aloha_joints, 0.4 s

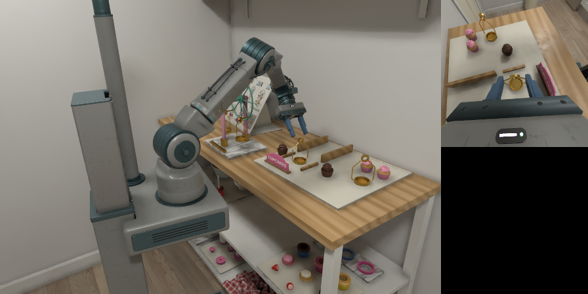R joints -11 51 32 80 -56 93 -33, 582 155 993, 0 -68 -73, -100 0 0, 46. Torso joints 547. Base. Camera -108 -881 1464, 30 87 -39, 94 -35 -5
[-0.196, 0.882, 0.561, 1.395, -0.970, 1.620, -0.581, 0.42, 0.547, 0.000, 0.000, 0.000]

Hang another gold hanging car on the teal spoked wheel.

[-0.168, 0.890, 0.544, 1.449, -0.986, 1.566, -0.563, 0.42, 0.547, 0.000, 0.000, 0.000]
